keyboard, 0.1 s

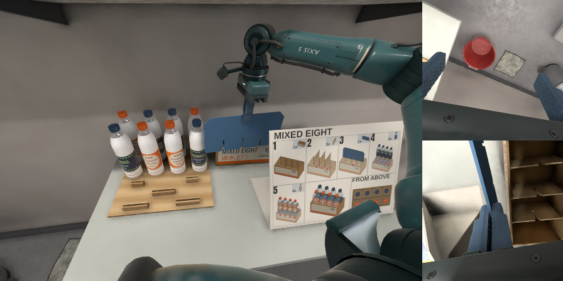R 112 257 439, -1 100 0, -20 0 98, 2. L -457 186 -3, 0 100 0, -93 0 -36, 110. Base. Head -21 39. Camera 515, 0 63 78, 100 0 0

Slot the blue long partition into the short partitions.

R> d10 r1 w21 e1 x2
